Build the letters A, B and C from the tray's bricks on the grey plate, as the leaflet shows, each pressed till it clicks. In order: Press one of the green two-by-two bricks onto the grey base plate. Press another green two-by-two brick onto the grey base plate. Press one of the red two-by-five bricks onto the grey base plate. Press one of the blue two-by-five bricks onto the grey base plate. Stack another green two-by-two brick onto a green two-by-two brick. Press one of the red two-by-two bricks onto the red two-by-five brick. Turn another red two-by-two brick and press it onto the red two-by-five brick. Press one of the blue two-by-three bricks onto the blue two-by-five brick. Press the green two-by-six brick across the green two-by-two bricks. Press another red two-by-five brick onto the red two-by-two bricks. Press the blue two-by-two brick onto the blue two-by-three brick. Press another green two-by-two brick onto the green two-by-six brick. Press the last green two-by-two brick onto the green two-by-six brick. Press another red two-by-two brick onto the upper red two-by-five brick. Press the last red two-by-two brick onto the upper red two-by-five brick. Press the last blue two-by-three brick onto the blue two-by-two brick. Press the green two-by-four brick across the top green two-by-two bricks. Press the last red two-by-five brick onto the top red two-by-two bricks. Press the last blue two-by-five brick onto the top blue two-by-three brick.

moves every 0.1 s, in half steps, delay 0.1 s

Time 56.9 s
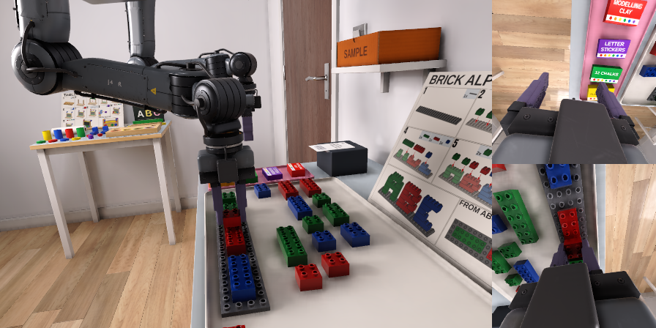C516 R488564380500600500401500487030e406489404 L498548490500600500501500400094e413492522

hold
R502504498
R502508498
R498506500
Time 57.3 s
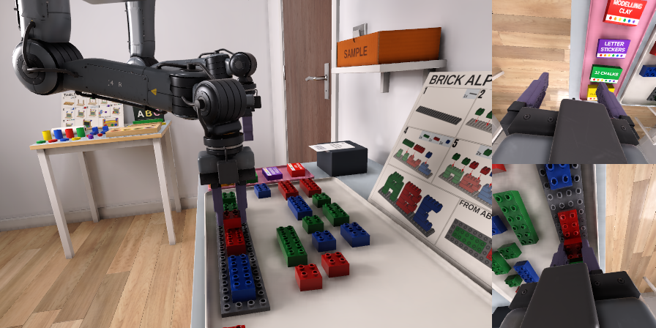C516 R489565379500600500401500487030e407490404 L498548490500600500501500400094e413492522

R494502501e492498497
R500502500
R506502501
R506502501
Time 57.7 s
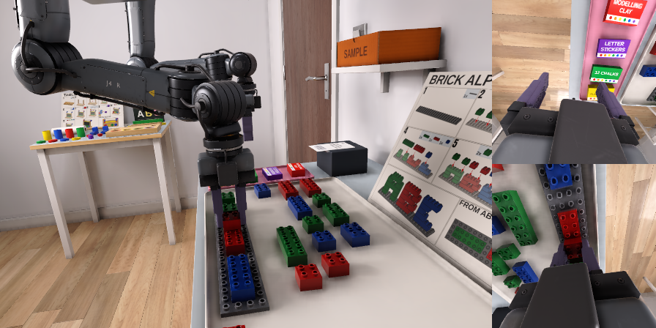C516 R488566379500600500401500487030e406489404 L498548490500600500501500400094e413492522

R502506500500500500500
R498512500
R498518500
R496516500
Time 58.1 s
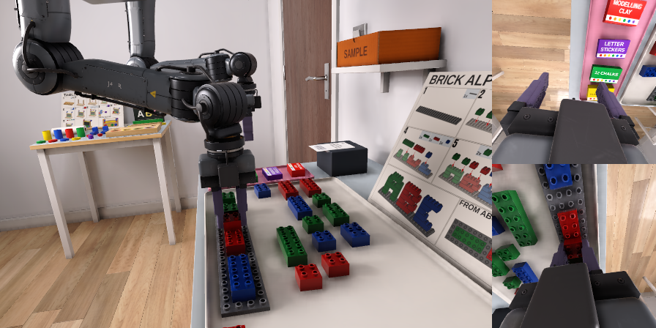C516 R488566379500600500401500487030e407490404 L498548490500600500501500400094e413492522

hold
hold
hold
R498508500
R500502500500500500514
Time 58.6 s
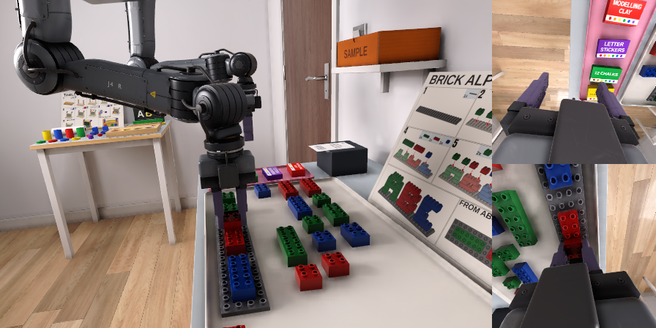C516 R488566379500600500401500487030e407489405 L498548490500600500501500400094e413492522

R500500500
hold
hold
hold
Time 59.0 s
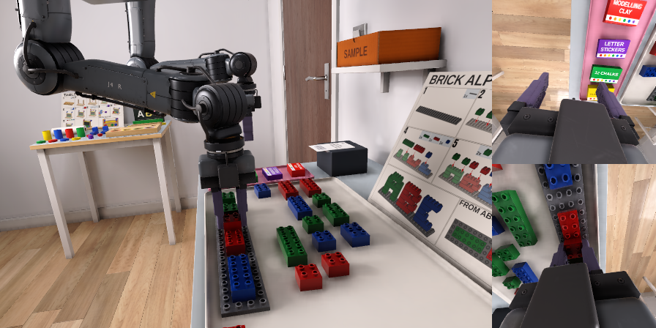C516 R488566379500600500401500487031e407490405 L498548490500600500501500400094e413492522

hold
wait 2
R500496500
R500490500
R500480500500492500500
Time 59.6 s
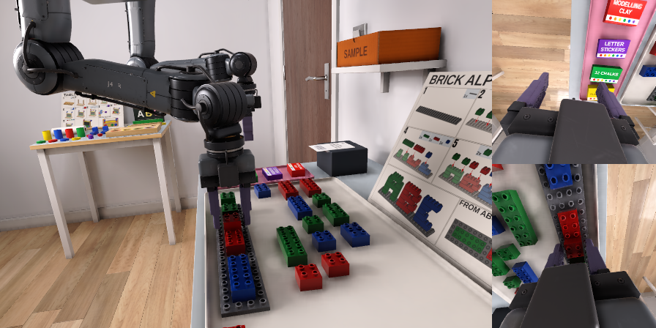C516 R489566379500600500401500487044e407490405 L498548490500600500501500400094e413492522

R500470498500482500500
R503462494500476500500
R509462487500476500500
R519470476500474500500
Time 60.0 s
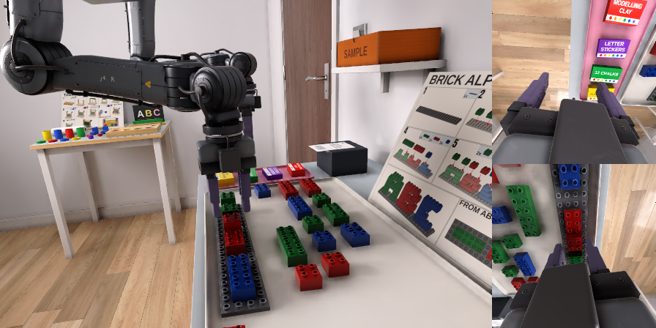C516 R489560379500600500403500476044e404489400 L498548490500600500501500400094e413492522

R528482467500472500500
R532490462500470500500
R530494462500468500500
R530494462500466500500
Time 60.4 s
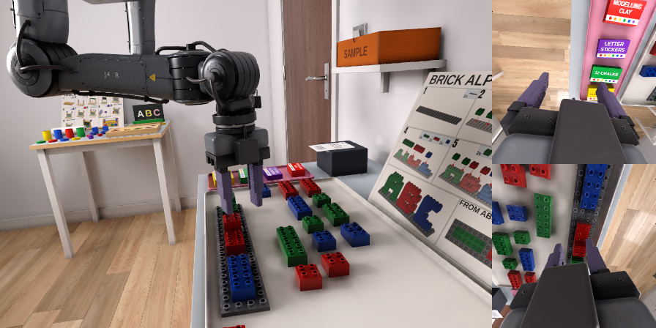C516 R495555371500600500412500453044e409491397 L498548490500600500501500400094e413492522

R530494460500466502500
R532494460500466500500
R532494460500464500500
R530496462500464500500
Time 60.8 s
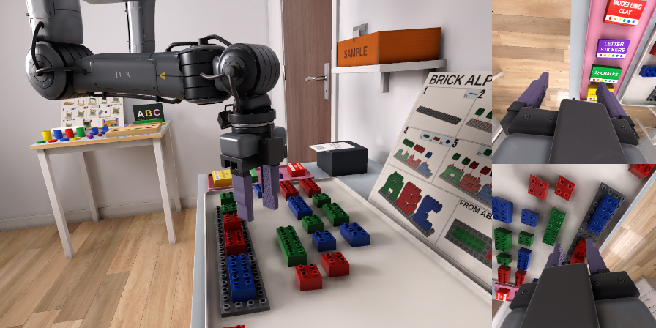C516 R502553362500600500428500431044e417492396 L498548490500600500501500400094e413492522

R532494460500464500500
R532494460500464500500
R530494460500466498500
R530496460500466498500
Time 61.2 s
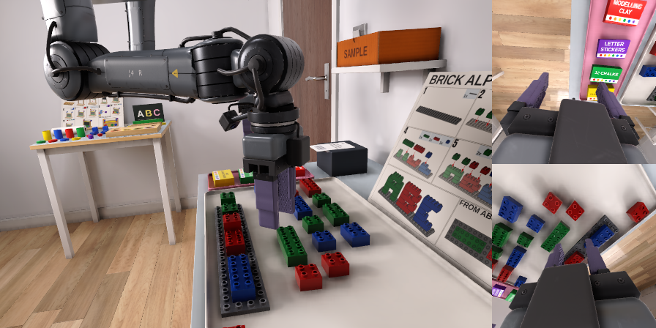C516 R509552353500600500450500413044e427493393 L498548490500600500501500400094e413492522

R530500462498466500500
R525514469498466500500
R518530478500468500500
R507542489500470500500
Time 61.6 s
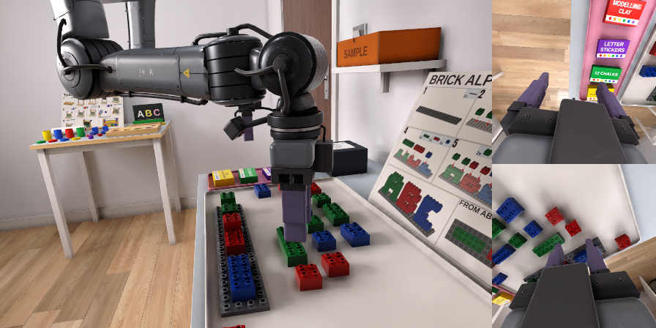C516 R515554346500600500474500403044e435493389 L498548490500600500501500400094e413492522

R502544496500472500500
R500540500500472500500
R500534500500474500500
R500524500500478500500
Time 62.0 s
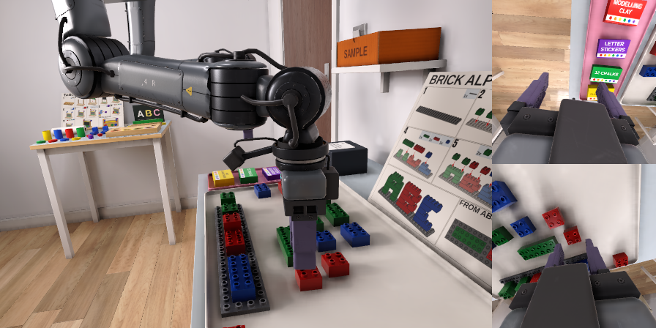C516 R515563345500600500494500400044e437493387 L498548490500600500501500400094e413492522

R500512500500480498500
R500504500500488498500
R500502500
hold
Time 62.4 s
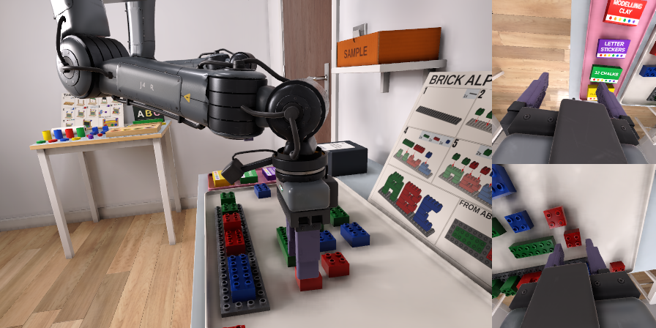C516 R515566345500600500508500400044e437493386 L498548490500600500501500400094e413492522

hold
R502518500
R502534500
R500530500
R500518500
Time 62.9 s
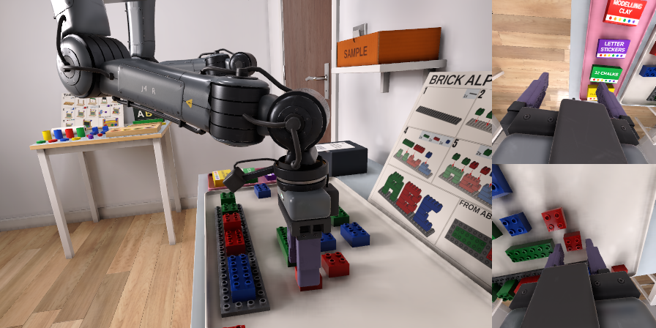C516 R516570345500600500508500400044e438492385 L498548490500600500501500400094e413492522

hold
R500502502
R500502500500500500472
hold
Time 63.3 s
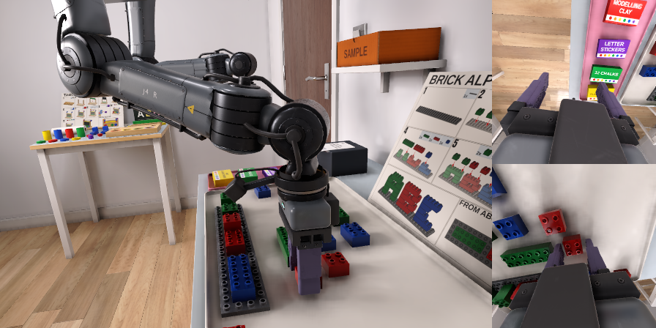C516 R516572345500600500508500400044e438492384 L498548490500600500501500400094e413492522

hold
hold
hold
hold
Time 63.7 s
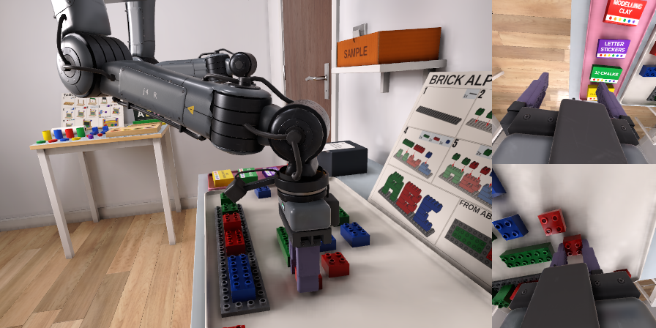C516 R516573345500600500508500400031e438492384 L498548490500600500501500400094e413492522

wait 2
R500498500
R500494500
R498490502500508500500
R498488502500518500500
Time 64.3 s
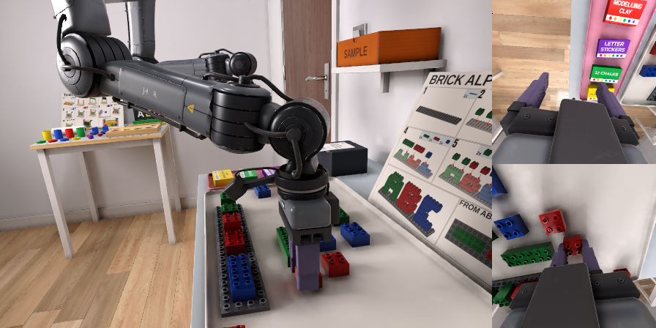C516 R516572345500600500507500400030e438492384 L498548490500600500501500400094e413492522

R496484502500522500500
R496478502500524500500
R491476507500528502500
R485478512500530502500
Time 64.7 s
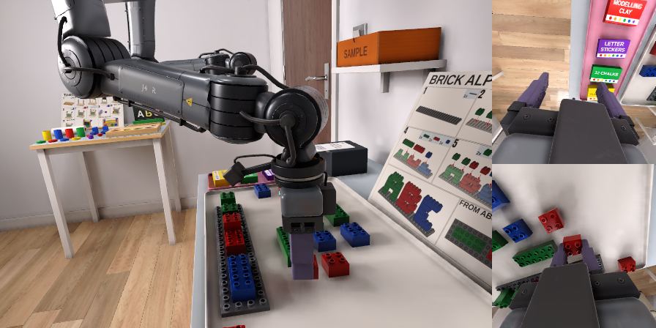C516 R515568346500600500489500401030e437493387 L498548490500600500501500400094e413492522

R480482516500530500500
R478486517500532500500
R476490519500534500500
R476494519500534500500
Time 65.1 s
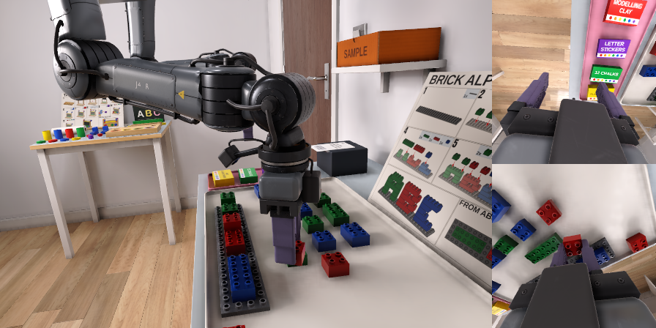C516 R510564349500600500465500406030e432493391 L498548490500600500501500400094e413492522

R474498521500534500500
R474500521500534500500
R474500521500536500500
R476498521500536500500
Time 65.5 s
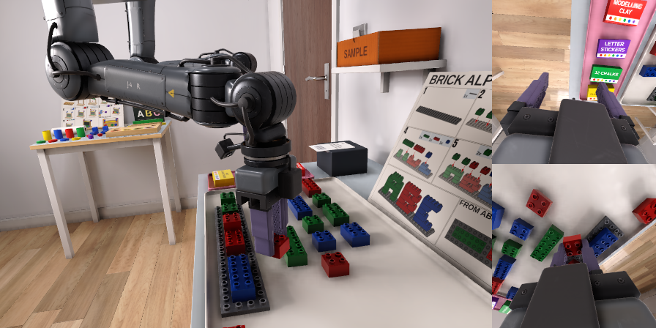C516 R505563353500600500444500417030e426493395 L498548490500600500501500400094e413492522

R474498519500536500500
R474498519500536500500
R474500521500534502500
R474500521500534502500
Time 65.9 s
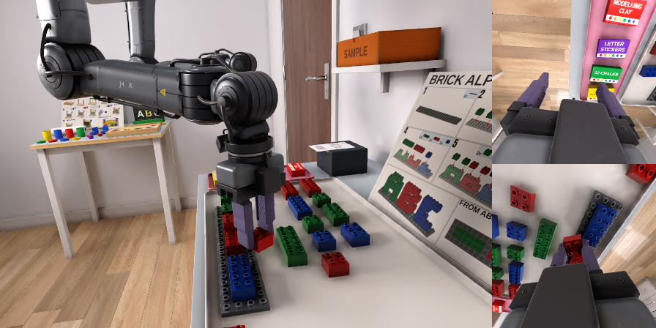C516 R499563358500600500423500436030e421493399 L498548490500600500501500400094e413492522

R476500519500534500500
R476500519500532500500
R478502519500530500500
R481504514500528500500
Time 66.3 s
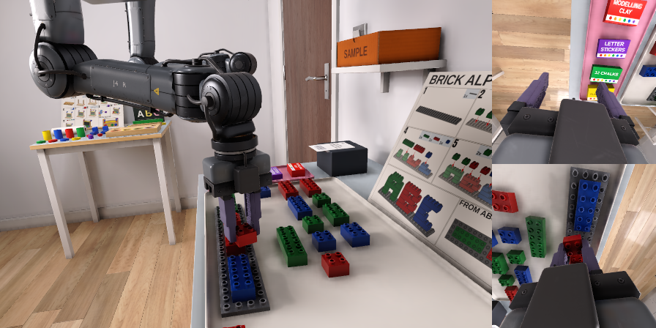C516 R493563363500600500408500461030e415492401 L498548490500600500501500400094e413492522

R485504510500528500500
R491504509500526500500
R495506507500522500500
R498506502500520500500
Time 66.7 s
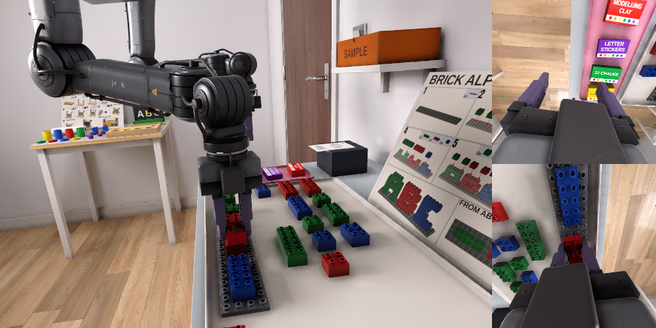C516 R490564365500600500402500481030e413491404 L498548490500600500501500400094e413492522

R500502500500512500500
hold
hold
hold
R500506498500498500500
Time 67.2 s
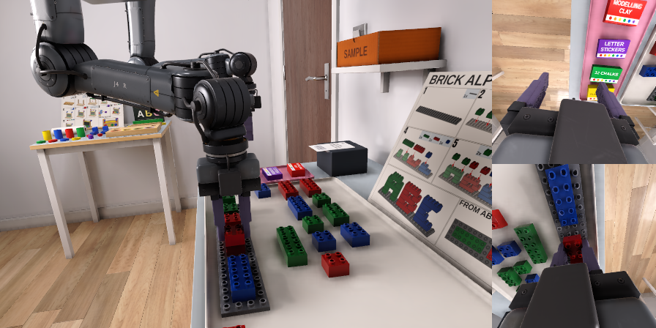C516 R490564365500600500401500488030e414491405 L498548490500600500501500400094e413492522

R500510498
R498506500500498500500
R494502503
R500502502
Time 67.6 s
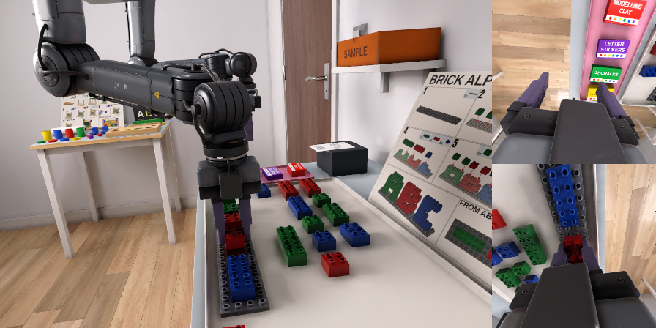C516 R490565365500600500401500487030e414491406 L498548490500600500501500400094e413492522

R508502499
R506502499
R502504500
R498510500
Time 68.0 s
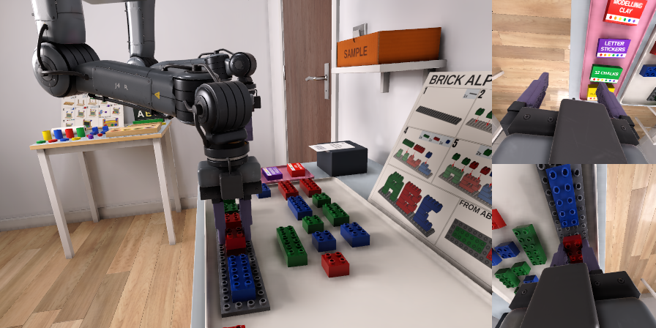C516 R490566365499600500401499486030e415491405 L498548490500600500501500400094e413492522

R496514502
R496512502
hold
hold
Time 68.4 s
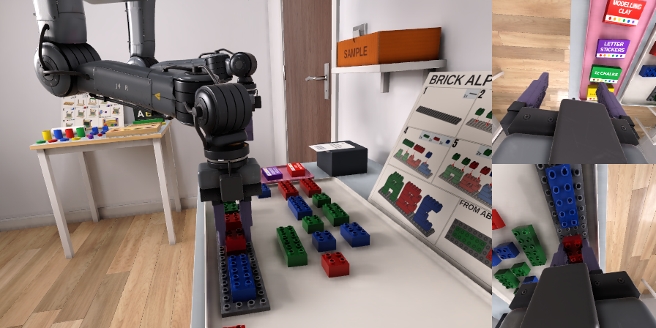C516 R490566365500600500401500486030e415491406 L498548490500600500501500400094e413492522

R498506500
R500500500500500500514
hold
hold
hold
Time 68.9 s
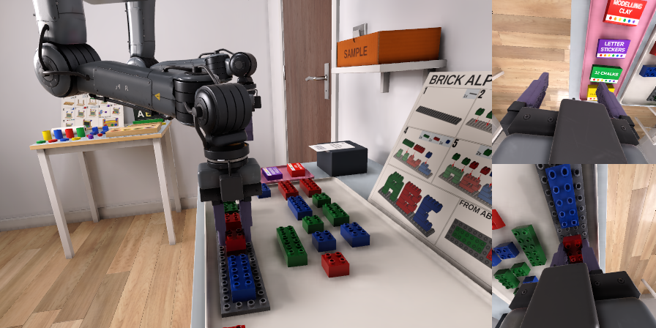C516 R490566365500600500401500486031e415491406 L498548490500600500501500400094e413492522

hold
hold
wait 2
R500482500
R500460500
